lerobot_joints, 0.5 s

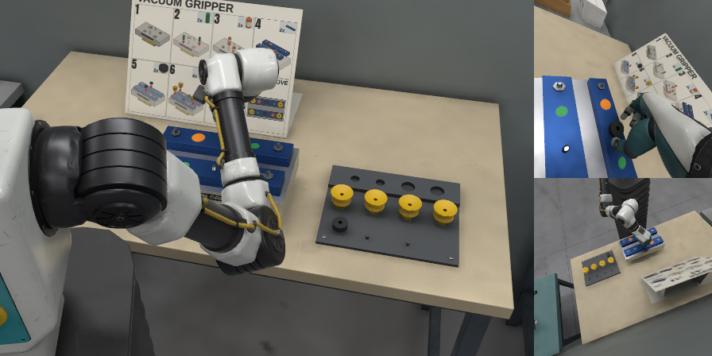R joints 19 26 105 40 -87 -16, 509 -310 148, 0 -1 -100, 90 44 0, 24, tips 15 20 124, 15 74 126, 7 44 74, -10 40 66, -22 39 59. Torso joints 434. Base. Camera -501 -296 938, 73 -7 -68, -10 -99 -1
{"j1.pos": 19.3, "j2.pos": 25.8, "j3.pos": 104.6, "j4.pos": 39.8, "j5.pos": -86.8, "j6.pos": -16.0, "grip.pos": 25, "thumb_x.pos": 14.7, "thumb_y.pos": 20.1, "thumb_z.pos": 124.2, "index_x.pos": 15.1, "index_y.pos": 73.9, "index_z.pos": 125.7, "middle_x.pos": 6.5, "middle_y.pos": 43.5, "middle_z.pos": 74.3, "ring_x.pos": -10.1, "ring_y.pos": 40.4, "ring_z.pos": 66.1, "little_x.pos": -21.6, "little_y.pos": 38.6, "little_z.pos": 59.0, "t1.pos": 434.1, "forward.pos": 0.0, "left.pos": 0.0, "turn_left.pos": 0.0}

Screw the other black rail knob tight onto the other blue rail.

{"j1.pos": 16.6, "j2.pos": 47.1, "j3.pos": 107.3, "j4.pos": 68.5, "j5.pos": -84.3, "j6.pos": -24.2, "grip.pos": 31, "thumb_x.pos": 15.4, "thumb_y.pos": 16.1, "thumb_z.pos": 124.1, "index_x.pos": 15.2, "index_y.pos": 77.8, "index_z.pos": 125.7, "middle_x.pos": 6.5, "middle_y.pos": 43.7, "middle_z.pos": 73.8, "ring_x.pos": -10.1, "ring_y.pos": 40.4, "ring_z.pos": 66.2, "little_x.pos": -21.3, "little_y.pos": 38.6, "little_z.pos": 59.1, "t1.pos": 434.1, "forward.pos": 0.1, "left.pos": -0.1, "turn_left.pos": 0.0}
